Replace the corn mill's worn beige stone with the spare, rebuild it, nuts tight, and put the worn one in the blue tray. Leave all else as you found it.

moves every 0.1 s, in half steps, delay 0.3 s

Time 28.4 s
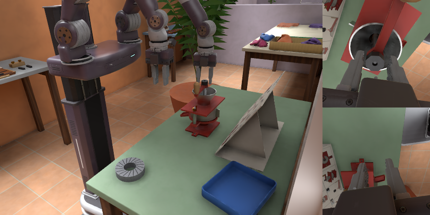C526 R488581470500600500409500541032e447468480 L538596507500600500419500558043e498489536

L498498499500520500460
L497498503500504500471
hold
L497498503500474500500
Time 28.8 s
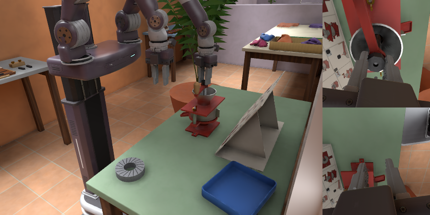C526 R488581469500600500409500541032e447468480 L538596507500600500441500581029e498489536

L497498501500428500500
L497496503500396500500
L497496503500386500500
L497496503500384500500
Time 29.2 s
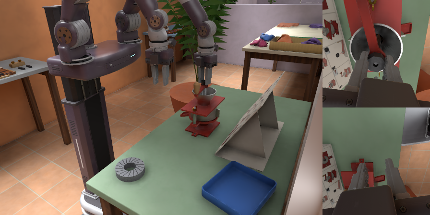C526 R488581469500600500409500541032e447468480 L538596507500600500424500565029e498489536

L497496503500386500500
L495496502500384500500
L495498502500386500500
L495498502500386500500
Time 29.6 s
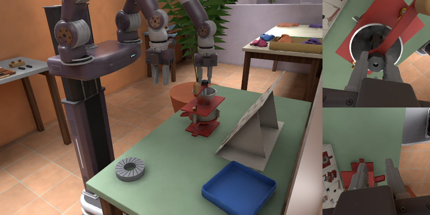C526 R488581469500600500409500541032e447468480 L539596507500600500401500485029e498489536

L495498502500386500500
L493498502500384500500
L493498502500384500500
L493496502500384500500
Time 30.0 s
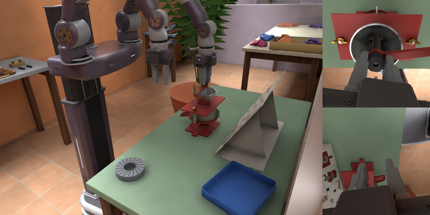C526 R488581470500600500409500541032e447468480 L539596507500600500456500410029e498489536

L493496502500386500500
L493496502500386500500
L494496500500384500500
L494496500498386499500
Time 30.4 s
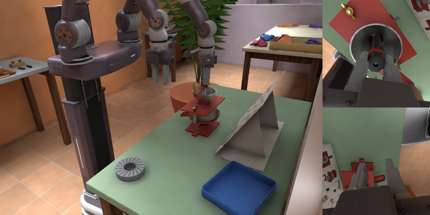C526 R488581470500600500409500541032e447468480 L539596507500600500529500404029e498489536

L494496500498386499500
L494496500500384500500
L494496498500384500500
L494496498498384499500
